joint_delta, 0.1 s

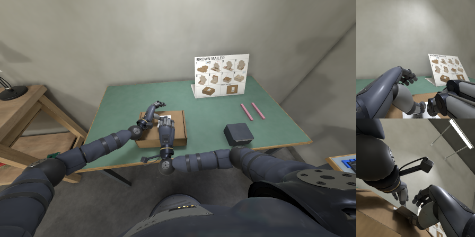R joints 32 18 -87 98 113 93 -84, 509 -29 952, 88 -15 -45, 45 -8 89, 28, tips 16 25 124, 21 68 125, 4 68 125, -12 68 121, -27 70 110. L joints 52 27 -86 82 113 22 -10, 614 -48 944, 31 -80 -52, -84 3 -54, 59, tips 15 -10 124, 21 -84 125, 4 -85 125, -12 -85 122, -27 -84 111. Torso joints 772. Base. Head -13 51. Camera 122 -18 1478, 61 -14 -78, -23 -97 0

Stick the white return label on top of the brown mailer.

R502501502505503499495499t498501500i500501500m500499500r500500500l500500500 L496500500494485497507511t488510498m500500500r500500500l499497499 B500500500
